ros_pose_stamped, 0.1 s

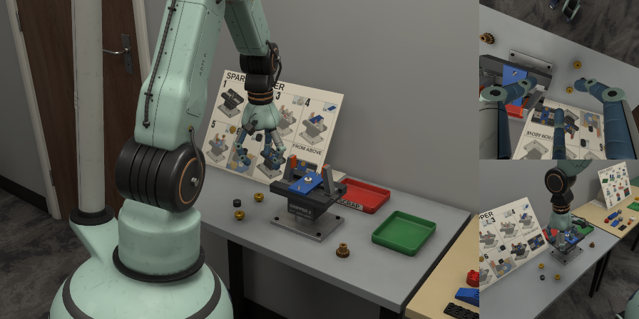R 337 211 963, 1 0 -100, -13 99 0, 65, tips 0 -47 146, 31 18 146, -33 19 146. Base. Camera -366 -781 1562, 48 75 -44, 83 -55 -3
pose: {position: {x: 0.3374, y: 0.2113, z: 0.9625}, orientation: {x: -0.066, y: 0.998, z: -0.001, w: 0.005}}
gripper: {position: 0.0652}
thumb: {thumb_x: 0.0000, thumb_y: -0.0474, thumb_z: 0.1464}
index: {index_x: 0.0312, index_y: 0.0180, index_z: 0.1464}
middle: {middle_x: -0.0332, middle_y: 0.0194, middle_z: 0.1465}
base: {forward: 0.0000, left: 0.0000, turn_left: 0.000}

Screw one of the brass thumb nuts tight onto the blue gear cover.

pose: {position: {x: 0.3152, y: 0.2330, z: 0.9314}, orientation: {x: -0.127, y: 0.992, z: 0.001, w: 0.004}}
gripper: {position: 0.0446}
thumb: {thumb_x: 0.0000, thumb_y: -0.0353, thumb_z: 0.1464}
index: {index_x: 0.0217, index_y: 0.0125, index_z: 0.1464}
middle: {middle_x: -0.0232, middle_y: 0.0133, middle_z: 0.1464}
base: {forward: 0.0000, left: -0.0001, turn_left: 0.000}
